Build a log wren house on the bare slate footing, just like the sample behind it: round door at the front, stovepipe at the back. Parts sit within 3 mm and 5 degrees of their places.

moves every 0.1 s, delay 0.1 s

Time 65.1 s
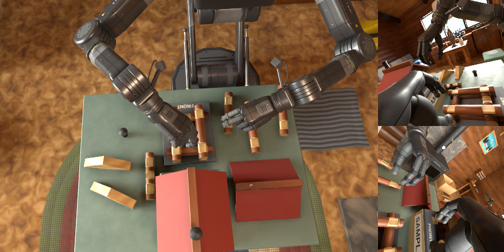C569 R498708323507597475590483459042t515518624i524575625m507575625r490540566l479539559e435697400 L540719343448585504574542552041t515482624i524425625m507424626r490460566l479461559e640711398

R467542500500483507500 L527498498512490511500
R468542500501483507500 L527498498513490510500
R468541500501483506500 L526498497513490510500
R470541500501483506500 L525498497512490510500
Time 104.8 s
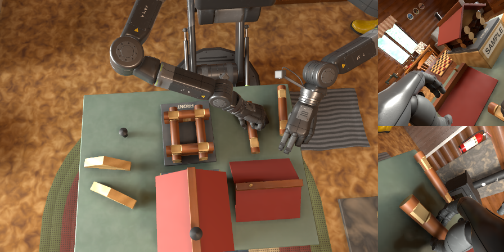C569 R562758352512595470599490506028t515524625i524567626m506567626r490541566l479539560e461692381 L580725326494594466541533585042t514482624i524425625m506425626r490460566l479461560e660680404

Rt500504499i500498499m500497499
R499499501500499500500t501512497i499496498m500494497r500500498l500500498
Rt502520495i499493498m499491497r500500497l501500497
R500497501t502520494i499492497m499491496
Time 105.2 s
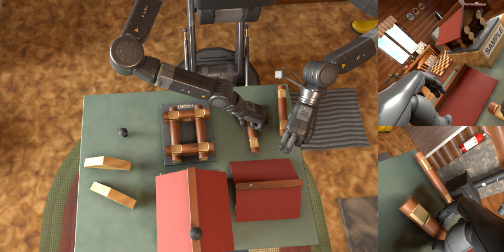C569 R562758352512595470599490506026t515524624i524565625m507565626r490541566l479539559e461691381 L580725326494594466541533585042t514482624i524425625m506425626r490460566l479461560e660680404

R499487502i499491498r500500497l501501497
R496476502m500490496r500500497
R482470500t501519495l500500498
R465468497i498490497r500500497l500500498e469477513
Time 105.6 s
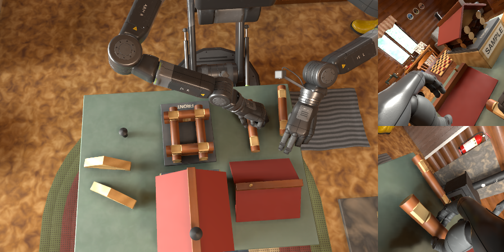C569 R562754352512595470599490507024t515526624i524565626m506565625r490540562l479540555e459689382 L580725326494594466541533585042t514482624i524425625m506425626r490460566l479461560e660680404

R454469495e462479519
R451471494r500500497l500501498e461484523
R449474493500499500500e462491526
R448476493e465495528
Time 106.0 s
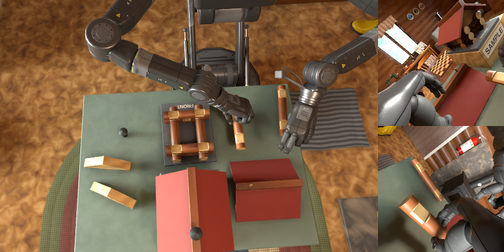C569 R544741350512595470599490506024t515526624i523565625m507565625r491540559l479540553e445680389 L580725326494594466541533585042t514482624i524425625m506425626r490460566l479461560e660680404

R446482493r499501499l500501498e468499529
R444487493e469501531
R443494493e473504530
R444499493r500501499e477505529
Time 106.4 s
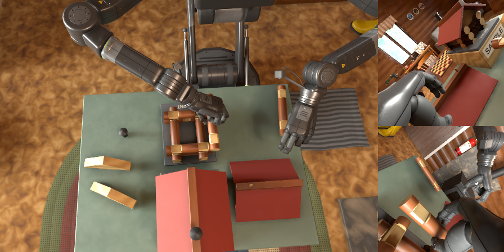C569 R522733347512594469599489507024t515526624i523565625m507565625r490541557l478541551e430679402 L580725326494594466541533585042t514482624i524425625m506425626r490460566l479461560e660680404

R447503494500499501500e483505524
R451506495e485504523
R465510497r500502499
R480510498
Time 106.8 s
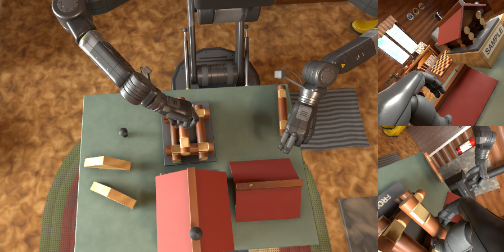C569 R499735344512594470599490508024t515526624i523565625m507565625r490542556l478541551e421681414 L580725326494594466541533585042t514482624i524425625m506425626r490460566l479461560e660680404

R492508499
hold
hold
hold
